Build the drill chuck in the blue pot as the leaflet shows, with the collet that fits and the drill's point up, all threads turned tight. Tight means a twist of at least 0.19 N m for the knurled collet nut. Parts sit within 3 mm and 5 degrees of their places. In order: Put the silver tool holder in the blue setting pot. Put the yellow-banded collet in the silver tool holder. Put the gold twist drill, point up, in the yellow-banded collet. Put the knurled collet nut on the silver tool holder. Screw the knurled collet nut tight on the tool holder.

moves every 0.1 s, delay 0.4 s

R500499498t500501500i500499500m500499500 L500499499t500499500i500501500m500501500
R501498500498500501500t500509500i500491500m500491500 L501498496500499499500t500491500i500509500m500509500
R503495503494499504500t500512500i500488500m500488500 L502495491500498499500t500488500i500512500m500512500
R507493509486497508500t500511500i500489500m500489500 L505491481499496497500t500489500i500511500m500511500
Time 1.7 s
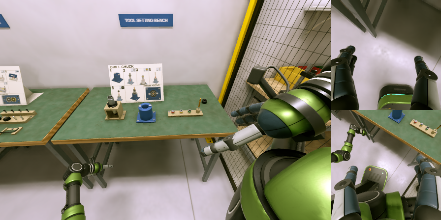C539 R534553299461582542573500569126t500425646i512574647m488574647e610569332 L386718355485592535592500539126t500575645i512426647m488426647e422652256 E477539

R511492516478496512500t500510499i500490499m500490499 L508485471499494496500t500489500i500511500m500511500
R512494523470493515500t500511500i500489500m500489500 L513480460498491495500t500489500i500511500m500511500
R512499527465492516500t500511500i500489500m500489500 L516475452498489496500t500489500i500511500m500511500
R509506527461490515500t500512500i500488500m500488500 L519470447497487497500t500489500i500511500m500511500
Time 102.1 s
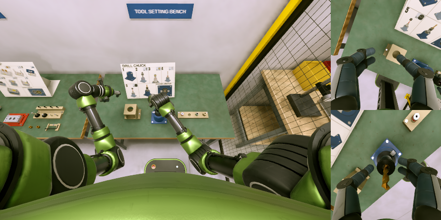C564 R487692354512598514575500434053t500464646i512535646m488535646e543652265 L415668358489594532594500534047t500533646i512469646m488469647e438653263 E500563

R533469501507484495500
R552489502504482497500
R563502504502481499500
R568510504500481499500
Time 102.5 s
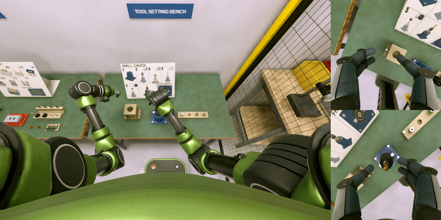C564 R487678354516596523580501440053t500464646i512535646m488535646e542652265 L415668358489594532594500534047t500533646i512469646m488469647e438653263 E500563

R569513505500481500500
R569513505500481500500
R567513505500481500500
R562512504500482500500
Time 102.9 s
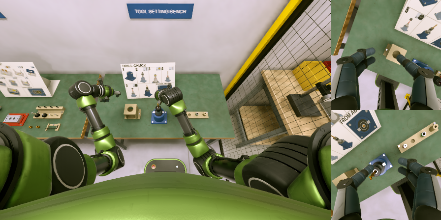C564 R503674355514594531590501457053t500464646i512535646m488535646e548654260 L415668358489594532594499534047t500533646i512469646m488469647e438653263 E500563

R554511503500484500500
R543509502500488500500
R532506502500491500500
R519503501
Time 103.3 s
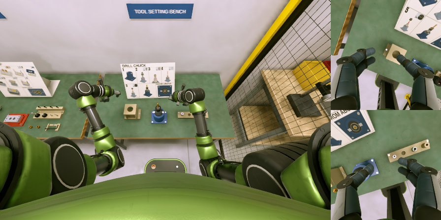C564 R525678357507594533597501477053t500464646i512535646m488535646e554654255 L415668358489594532594500534047t500533646i512469646m488469647e438653263 E500563

R509501500
hold
hold
hold
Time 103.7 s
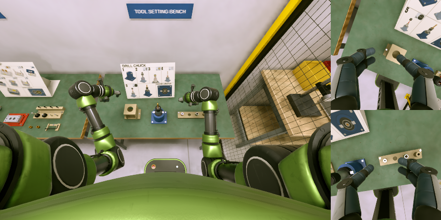C564 R538681358502594534600501491053t500464646i512535646m488535646e555654255 L415668358489594532594500534047t500533646i512469646m488469647e437653263 E500563

hold
hold
R500501499
hold
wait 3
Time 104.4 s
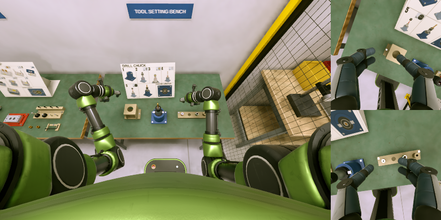C564 R540681359502594534600501492053t500464646i512535646m488535646e555654255 L415668358489594532594500534047t500533646i512469646m488469647e438653263 E500563

hold
hold
hold
hold
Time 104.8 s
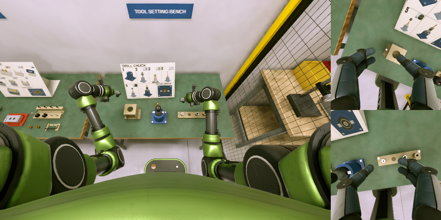C564 R540682359502594534600501492053t500464646i512535646m488535646e555654255 L415668358489594532594500534047t500533646i512469646m488469647e438653263 E500563

hold
hold
hold
hold
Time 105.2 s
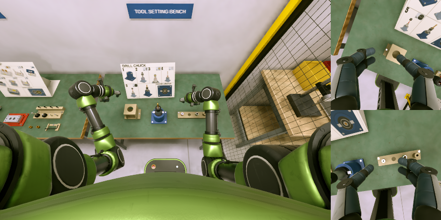C564 R540682359502594534600501492053t500464646i512535646m488535646e555654255 L415668358489594532594500534047t500533646i512469646m488469647e438653263 E500563

hold
hold
hold
hold
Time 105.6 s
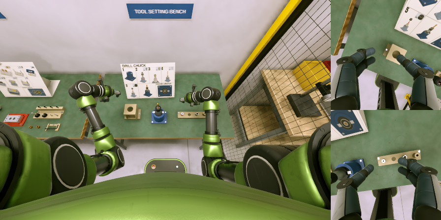C564 R540682358502594534600501492053t500464646i512535646m488535646e555654255 L415668358489594532594500534047t500533646i512469646m488469647e438653263 E500563

done
